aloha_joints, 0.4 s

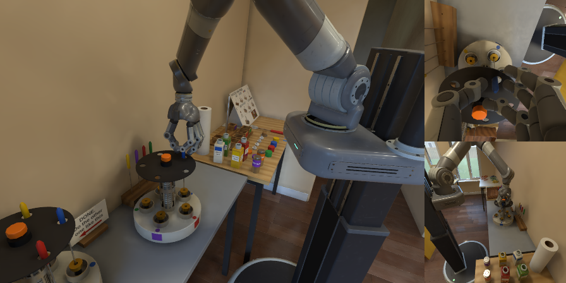R joints -30 49 -58 119 44 65 111, 499 -101 278, -2 13 -99, -97 24 5, 28, tips 0 -27 176, 30 25 178, 0 25 178, -30 -12 158. Torso joints 934. Base. Camera 369 643 677, 3 -90 -44, -100 -6 5
[-0.532, 0.849, -1.016, 2.075, 0.765, 1.131, 1.931, 0.18, 0.000, -0.027, 0.176, 0.030, 0.025, 0.178, 0.000, 0.025, 0.178, -0.030, -0.012, 0.158, 0.934, 0.000, 0.000, 0.000]

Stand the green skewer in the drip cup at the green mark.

[-0.529, 0.778, -1.041, 2.054, 0.636, 1.156, 1.844, 0.18, 0.000, -0.027, 0.176, 0.030, 0.024, 0.178, 0.000, 0.025, 0.178, -0.030, 0.023, 0.178, 0.933, 0.000, 0.000, 0.000]
